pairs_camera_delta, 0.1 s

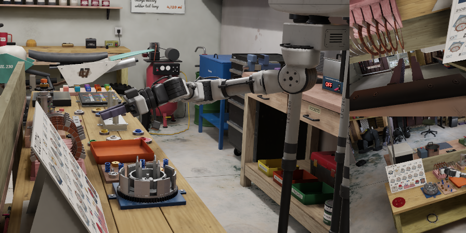R -207 -5 1466, -92 34 -18, 26 22 -94, 16. Base. Camera 511, 2 -98 -22

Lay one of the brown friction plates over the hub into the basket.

position x=-2 y=+12 z=+8 rotation rx=+0.2 ry=+0.8 rz=-1.4 | base forward=+0 left=+0 turn_left=+0.0
